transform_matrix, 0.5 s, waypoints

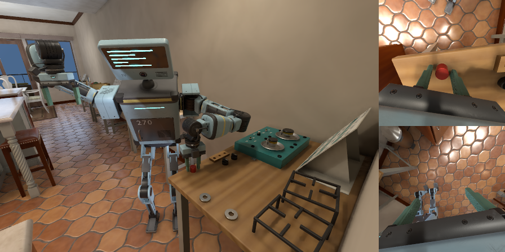R 374 -324 1196, 0 0 -100, 0 -100 0, 110. L 443 227 872, 0 0 -100, -27 96 0, 43. Base. Camera 1129 181 1343, -94 5 -35, 6 100 -2
right matrix: 1.000 0.000 0.000 0.374 0.000 -1.000 0.000 -0.324 0.000 0.000 -1.000 1.196; gripper: 0.110
left matrix: -0.962 -0.273 -0.004 0.443 -0.273 0.962 0.002 0.227 0.003 0.003 -1.000 0.872; gripper: 0.043
base: 0.000 0.000 0.000

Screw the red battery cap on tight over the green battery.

right matrix: 1.000 0.000 0.000 0.374 0.000 -1.000 0.000 -0.325 0.000 0.000 -1.000 1.196
left matrix: -0.962 -0.273 -0.003 0.443 -0.273 0.962 0.002 0.227 0.003 0.003 -1.000 0.871; gripper: 0.005
